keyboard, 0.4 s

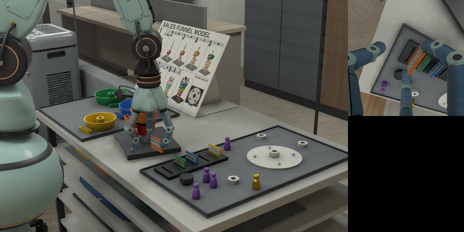R -72 511 1211, 0 100 0, 84 0 54, 58, tips 0 -43 147, 34 14 149, -27 16 148. Base. Camera 1389, -1 34 94, 100 3 0

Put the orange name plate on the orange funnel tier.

> a72 r38 w74 k1 e7 j2 x14
